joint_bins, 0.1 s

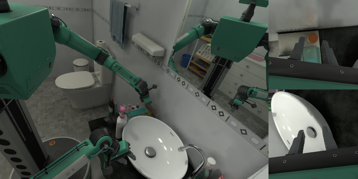R joints 8 32 -31 115 10 -71 123, 557 -220 184, 62 5 -78, -77 -12 -62, 40. L joints 46 31 -66 74 31 -62 58, 724 239 116, 47 8 -88, 18 -98 1, 39. Torso joints 739. Base. Camera 487 -559 852, 10 80 -60, 99 -3 13

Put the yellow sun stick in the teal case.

128 128 128 128 128 128 128 92 128 128 128 128 128 128 128 89 128 128 128 128
